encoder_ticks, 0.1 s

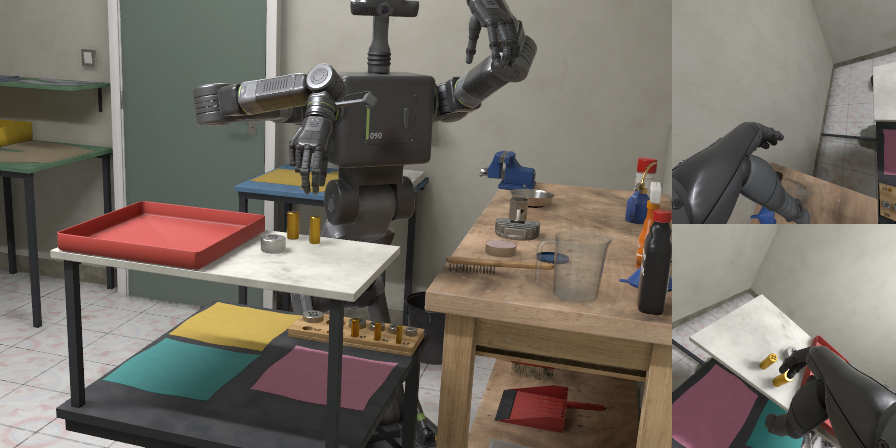R joints 97 66 -82 105 -120 94 -105, 491 -393 425, 0 0 -100, 77 -64 0, 60, tips 15 9 124, 24 84 125, 6 84 126, -10 40 66, -22 39 60. L joints 114 1 -56 62 61 -112 51, 504 -11 680, 0 0 -100, -100 0 0, 96, tips 15 12 123, 21 -106 124, 4 -106 125, -13 -107 122, -28 -104 102. Torso joints 392. Base. Camera 2014 -1050 767, -88 41 -25, 41 91 3
3148,2794,1110,3247,681,3119,850,60,15,9,124,24,84,125,6,84,126,-10,40,66,-22,39,60,3345,2065,1413,2751,2738,774,2623,96,15,12,123,21,-106,124,4,-106,125,-13,-107,122,-28,-104,102,392,0,0,2048

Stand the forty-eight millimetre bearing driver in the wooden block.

3146,2789,1113,3146,673,3068,761,60,15,9,124,24,84,125,6,85,126,-10,40,66,-22,39,60,3344,2066,1413,2752,2739,774,2622,96,15,12,123,21,-106,124,4,-106,125,-13,-107,122,-28,-104,102,392,0,0,2048
